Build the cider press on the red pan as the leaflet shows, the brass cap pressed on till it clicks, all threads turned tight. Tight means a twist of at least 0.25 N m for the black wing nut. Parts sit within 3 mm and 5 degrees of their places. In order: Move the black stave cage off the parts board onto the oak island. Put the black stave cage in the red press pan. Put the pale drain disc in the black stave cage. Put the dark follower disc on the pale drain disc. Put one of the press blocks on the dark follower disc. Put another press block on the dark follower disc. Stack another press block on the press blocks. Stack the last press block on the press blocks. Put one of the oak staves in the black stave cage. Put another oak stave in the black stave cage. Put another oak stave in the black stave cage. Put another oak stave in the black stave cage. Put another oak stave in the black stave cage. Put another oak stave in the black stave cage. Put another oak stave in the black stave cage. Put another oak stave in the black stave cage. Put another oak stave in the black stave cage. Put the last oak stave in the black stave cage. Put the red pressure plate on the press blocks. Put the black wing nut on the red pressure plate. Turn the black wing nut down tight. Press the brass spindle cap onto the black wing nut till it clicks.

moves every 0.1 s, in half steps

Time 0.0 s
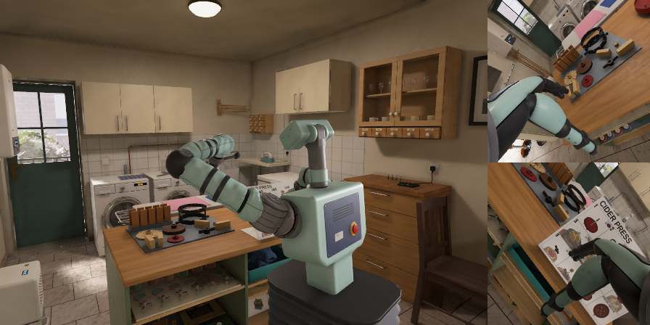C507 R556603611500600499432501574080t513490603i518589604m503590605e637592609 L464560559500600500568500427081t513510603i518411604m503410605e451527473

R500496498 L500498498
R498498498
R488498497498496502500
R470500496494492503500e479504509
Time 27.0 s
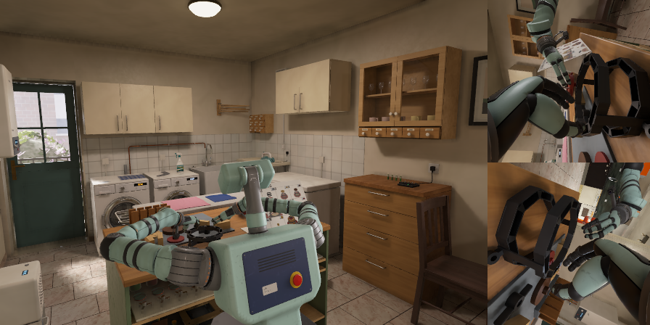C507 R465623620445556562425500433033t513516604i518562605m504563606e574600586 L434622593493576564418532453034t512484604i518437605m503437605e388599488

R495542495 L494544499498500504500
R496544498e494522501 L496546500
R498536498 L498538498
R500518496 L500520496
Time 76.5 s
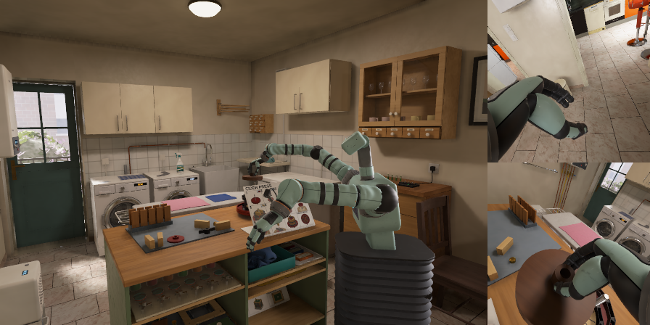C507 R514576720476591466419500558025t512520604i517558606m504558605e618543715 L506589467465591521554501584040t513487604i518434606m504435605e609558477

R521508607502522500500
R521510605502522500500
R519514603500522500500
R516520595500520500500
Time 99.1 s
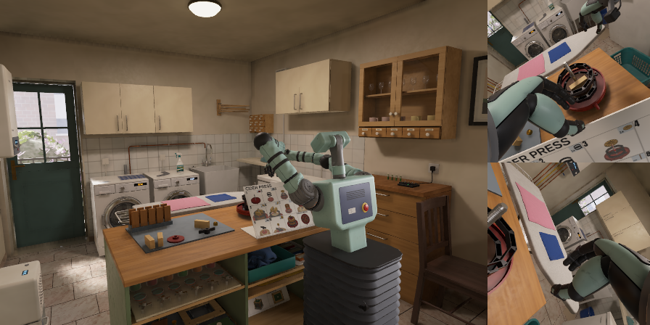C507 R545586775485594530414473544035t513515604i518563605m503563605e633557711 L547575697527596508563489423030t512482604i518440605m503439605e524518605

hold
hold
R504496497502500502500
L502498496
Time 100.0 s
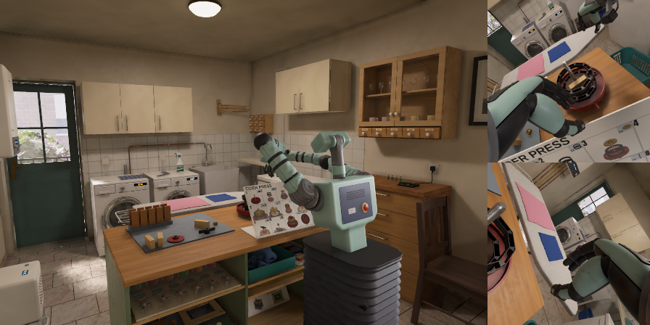C507 R545586776485594531414472544035t513515604i518563605m503563605e631558711 L547575697528596508563488423030t512482604i518440605m503439605e523518605

R509498495
hold
hold
hold
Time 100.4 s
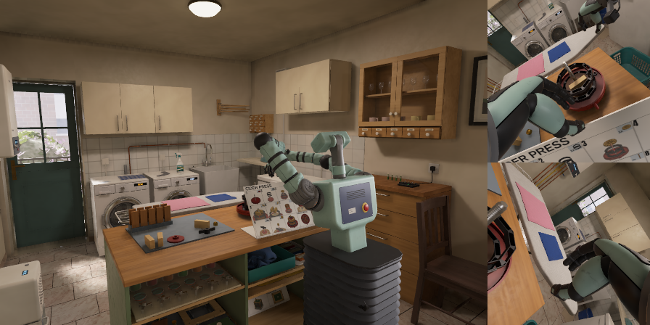C507 R545586776485594531414472544035t513515604i518563605m503563605e633557711 L547575697528596508563488423030t512482604i518440605m503439605e524518605

hold
B499504505
B497512518
B494522535
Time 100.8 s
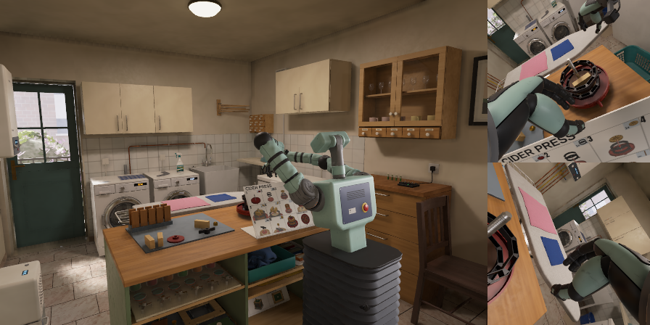C507 R538587771483594530413472540035t513515604i518563605m503563605e628557709 L542575692527596509566488426030t512482604i518440605m503439605e522518601

L489496489 B491531549
B488538559
B487542565
B487543566
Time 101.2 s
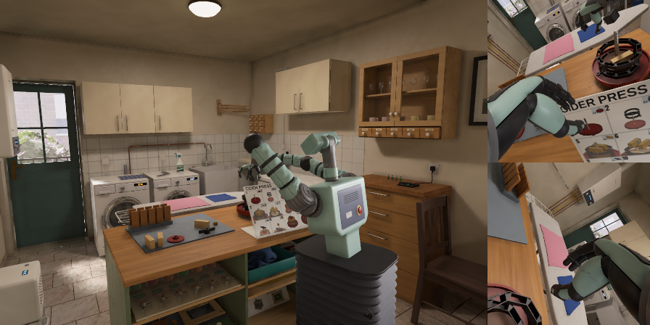C507 R494586736479594527407472523035t513515604i518563605m503563605e598557695 L513575660525596514578488439030t512482604i518440605m503439605e512518570

L510496501500500502500 B487540563
B489535556
B492527544
B495518528
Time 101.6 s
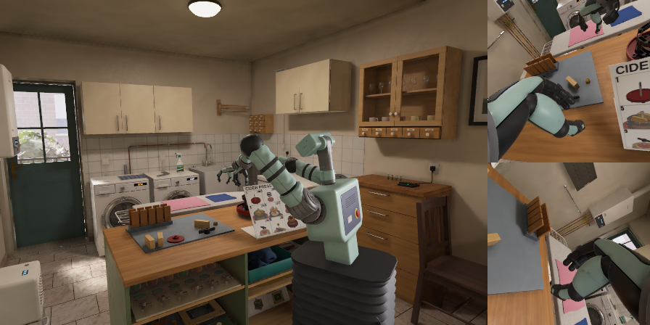C507 R465586702475594524404472509035t513515604i518563605m503563605e572557677 L496575630522596518587489452030t512482604i518440605m503439605e509518540

B498509513
B503507511
B509513523
B514523538
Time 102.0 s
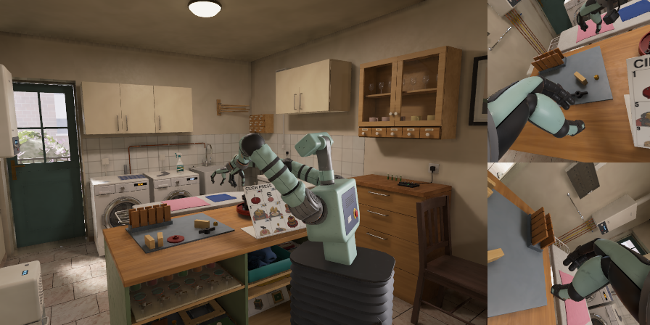C507 R455586694473594521404471503035t513515604i518563605m503563605e562558672 L490575624520596518590489457030t512482604i518440605m503439605e506518531

B518532552
B521538562
B522540566
B522540565
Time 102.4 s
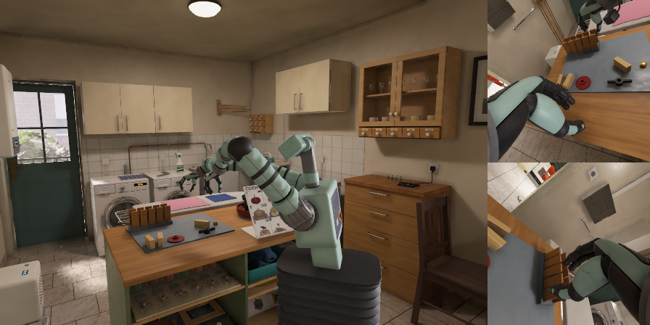C507 R413587651470594516405473485035t513515604i518563605m503563605e527558654 L461575588518596523596488475030t512482604i518440605m503439605e498518505

B520536559
B517530549
B513522536
B507512520
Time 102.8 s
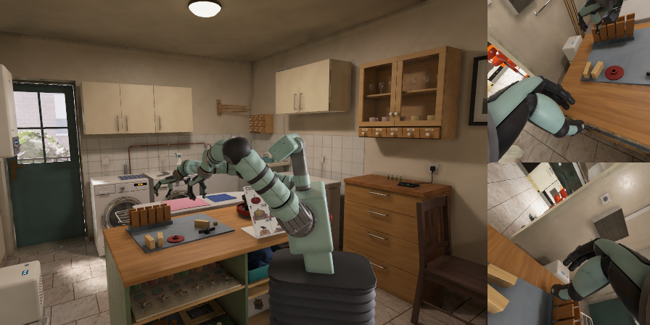C507 R392586618468594512408472472035t513515604i518563605m503563605e502557635 L448575563514596525599489488030t512482604i518440605m503439605e495517483

hold
hold
hold
hold
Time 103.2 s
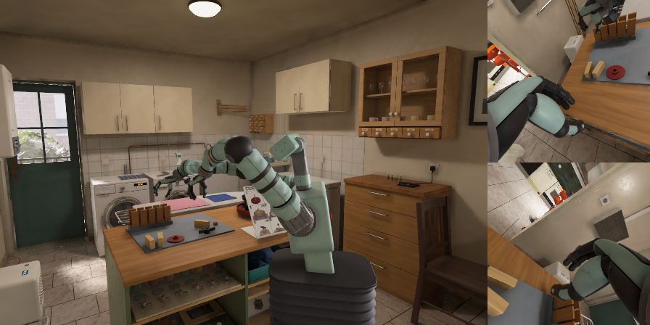C507 R393586620468594511408472472035t513515604i518563605m503563605e500557633 L449575564514596524599489488030t512482604i518440605m503439605e495517482

hold
hold
hold
hold
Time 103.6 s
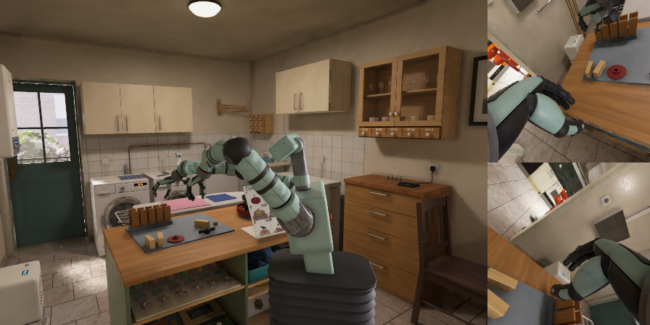C507 R392586618468594512408472472035t513515604i518563605m503563605e500557633 L448575563514596525599489488030t512482604i518440605m503439605e495518481

hold
hold
R502524496
R501554492
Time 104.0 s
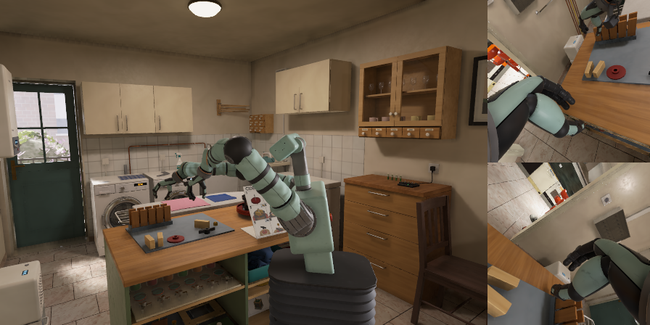C507 R392590618468594512408472472035t513515604i518563605m503563605e500558633 L449575564514596525599489488030t512482604i518440605m503439605e495518482

R499576490
R499588490500498500500
R499594490
R501596488e489548491
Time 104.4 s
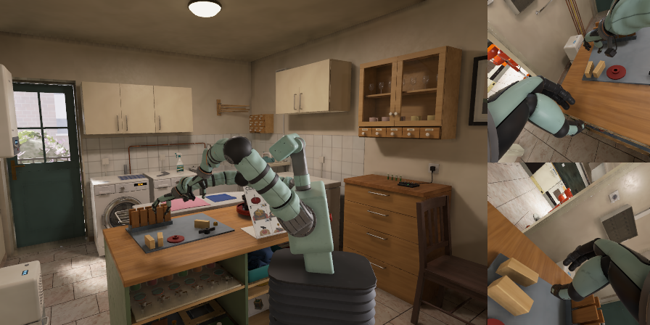C507 R391611616468594512408472471035t513515604i518563605m503563605e498567634 L448575564514596525599489488030t512482604i518440605m503439605e495518482

R501594488e488548484
R500588488500498500500e487556478
R501570490
R503550494
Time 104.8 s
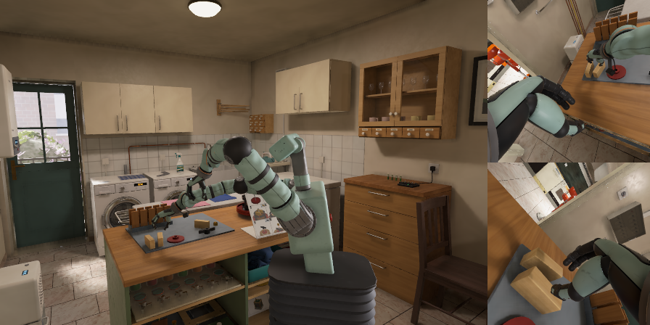C507 R390629614468594511409473470035t513515604i518563605m503563605e496577631 L448575563514596525599489488030t512482604i518440605m503439605e495518481

R504524497
R506506499
hold
hold
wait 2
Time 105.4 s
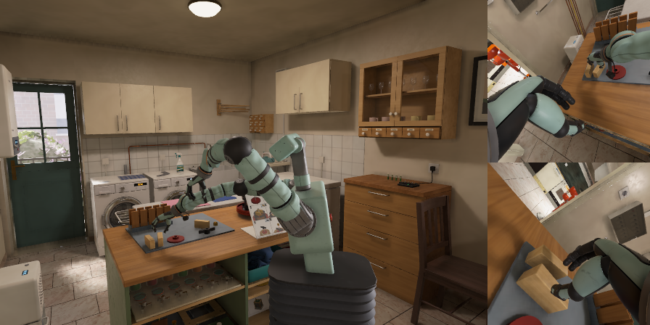C507 R390631614468594511409472470035t513515604i518563605m503563605e496579631 L449575563514596525599489488030t512482604i518440605m503439605e495518481

R504496497
hold
hold
hold
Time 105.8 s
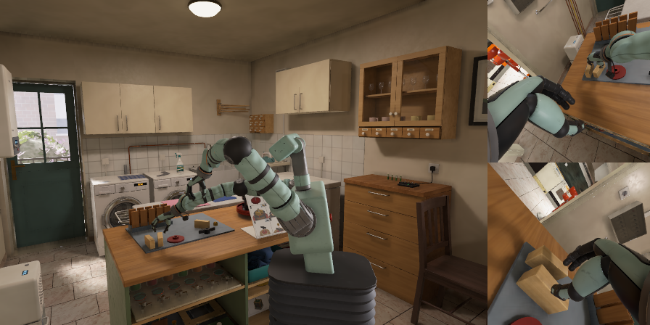C507 R390631614468594511409472470035t513515604i518563605m503563605e496579630 L449575564514596525599489488030t512482604i518440605m503439605e495518481

R506518499
R506540499
R506542499
R504532499
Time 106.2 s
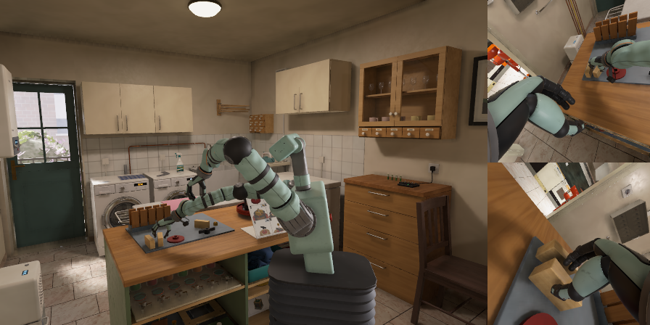C507 R390639614468594511409473470035t513515604i518563605m503563605e495584629 L448575564514596525599489488030t512482604i518440605m503439605e495518481

R506518499
hold
hold
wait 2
Rt500503500i500498500m500498500
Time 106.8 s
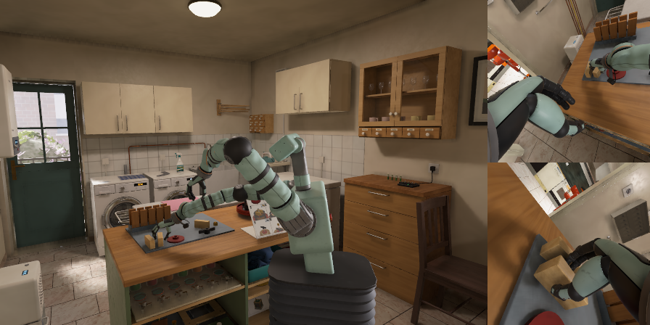C507 R390641614468594511409472470035t513515604i518563605m503563605e495586628 L449575564514596525599489488030t512482604i518440605m503439605e495518481

Rt500508500i500492500m500492500
Rt500504500i500496500m500496500
Rt500505500i500497500m500499500
Rt500510498i500495499m500499499
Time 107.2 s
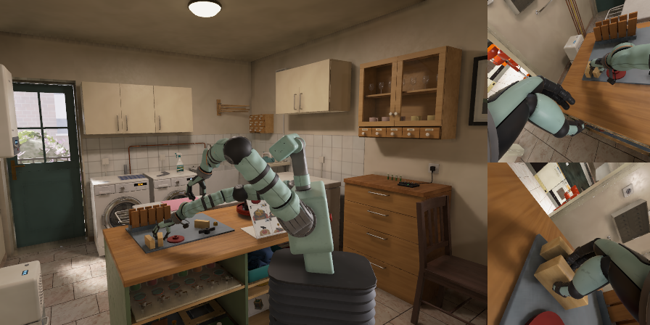C507 R390641614468594511409472470025t513520604i518558605m503559605e495586628 L449575564514596525599489488030t512482604i518440605m503439605e495518481

Rt501516496i499491498m500496499
R506492499t501514496 L502498496
R508468501t501514496i499490497m500494499 L499498478500498500500
R513444508500502500500i500489497 L497496463500494500500
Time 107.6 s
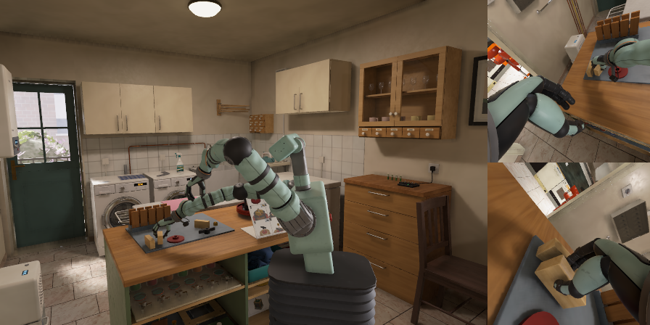C507 R390637615468594511408473471022t513523604i517557605m503558605e495584629 L448575561514596525599489490030t512482604i518440605m503439605e495518480

R536444531500508500500t501514496m500494498e516424546 L499496472e495510479
R561456558500516500500e532410566
R573466576500518498500e543428574
R577470580500518496500e547448572
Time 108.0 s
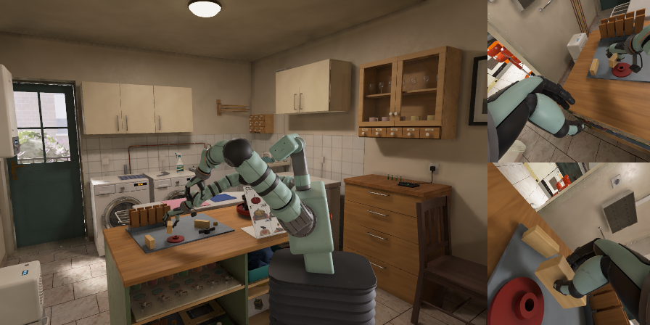C507 R402628628469594515406473481021t513522604i518556605m503558605e502567643 L448575558513596525599489491030t512482604i518440605m503439605e495519477

R577474580500520496500e554460569
R573472578500520498500e555470563
R571470575500518498500e559472558
R571470575500518496500e560472550 Le498502504
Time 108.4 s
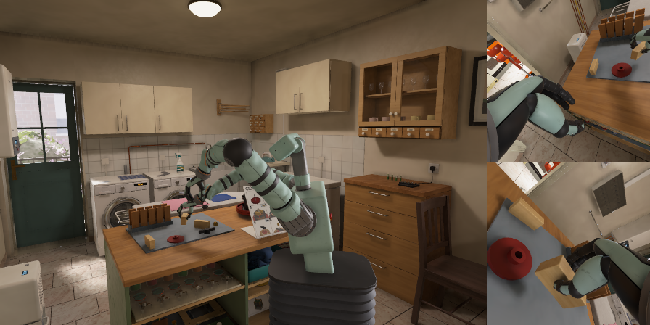C507 R418622646473594520404473495021t513522604i518556605m503558605e516559658 L448575558513596525599489491030t512482604i518440605m503439605e495519477

R571470577500520496500e559476544
R571470577500520496500e564478540
R571468577500520498500e564480536
R571470577500520498500e565484532
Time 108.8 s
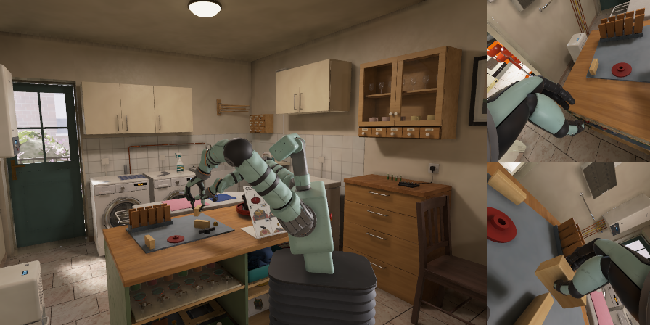C507 R433616663477594523404474509021t513522604i518556605m503558605e531554668 L448575558513596525599489491030t512482604i518440605m503439605e495519477

R569468579502520496500e563488528
R569470577502520496500e564490524
R569470577500518498500e564490520
R569470577500518498500
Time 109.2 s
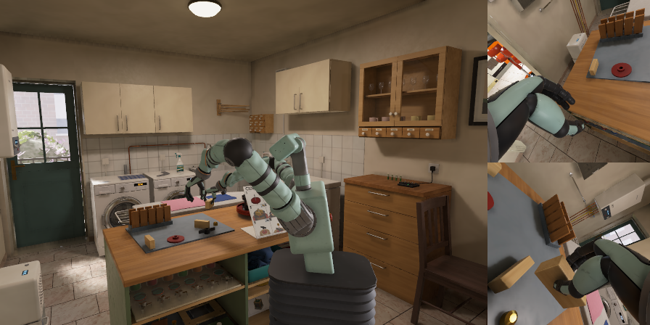C507 R448611681482595526406475523021t513522604i518556605m503558605e547551674 L448575558513596525599489491030t512482604i518440605m503439605e495519477

R569468577500520496500
R571468579502520496500
R569468577502520498500
R569468577502520498500
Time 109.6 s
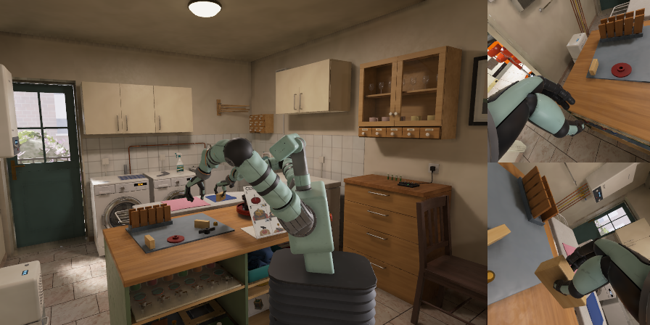C507 R463604698487595529410476536021t513522604i518556605m503558605e562553678 L448575559513596525599489491030t512482604i518440605m503439605e495519477

R569468577500520498500
R569468577500520498500
R569468577502520498500
R567468575502520496500
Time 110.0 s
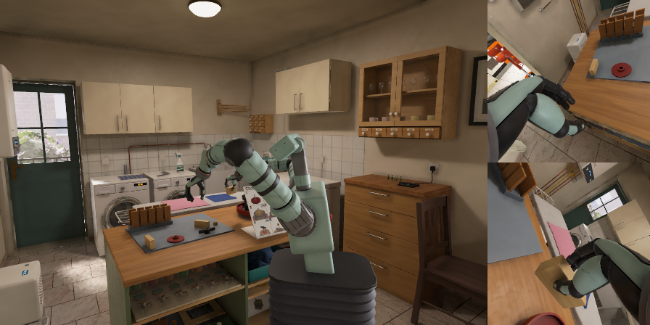C507 R479599716493595531416478550021t513522604i518556605m503557605e574556679 L448575559513596525599489491030t512482604i518440605m503439605e495519477

R567468575502518498500
R569468575502518498500
R569468577500520498500
R567468577500520498500
